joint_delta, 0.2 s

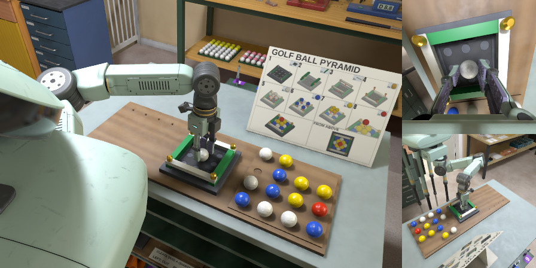R joints -36 109 78 112 68 94 -144, 626 -174 65, 0 0 -100, 91 -42 0, 38. Torso joints 593. Base. Camera -50 -296 703, 75 14 -64, 22 -98 4

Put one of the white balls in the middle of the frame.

R500500500500500500500515 B500500500
